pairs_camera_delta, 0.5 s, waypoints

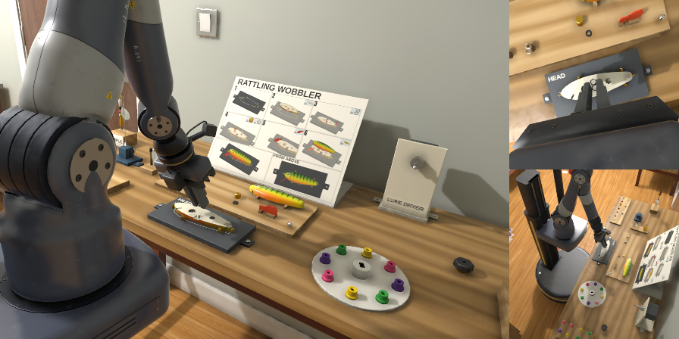R -119 68 751, 22 73 65, 86 17 -48, 11. Base. Camera 421, 9 -92 -38

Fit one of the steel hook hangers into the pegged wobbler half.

position x=-1 y=+4 z=+2 rotation rx=+0.1 ry=+0.0 rz=+0.1 grip=-3 | base forward=+0 left=+0 turn_left=+0.0
